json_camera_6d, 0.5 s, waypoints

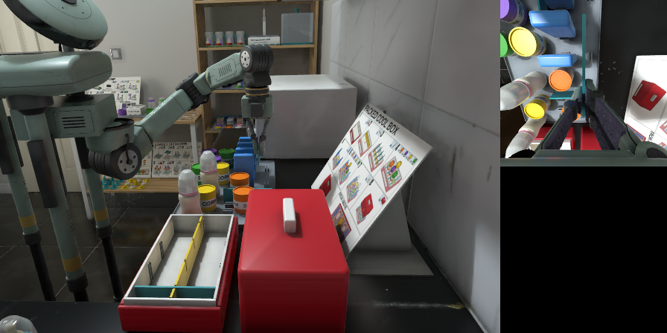R 25 -53 994, 3 94 35, 100 0 -9, 3. Base. Camera 451, -3 -94 -35
{"arm": {"position": [0.025, -0.053, 0.994], "rotation": [0.082, -0.351, 0.933, 0.996, -0.002, -0.088], "gripper": 0.003}, "base": [0.000, 0.000, 0.000]}

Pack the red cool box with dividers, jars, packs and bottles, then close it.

{"arm": {"position": [-0.019, -0.059, 0.891], "rotation": [0.376, -0.338, 0.863, 0.926, 0.105, -0.362], "gripper": 0.000}, "base": [0.000, 0.000, 0.000]}
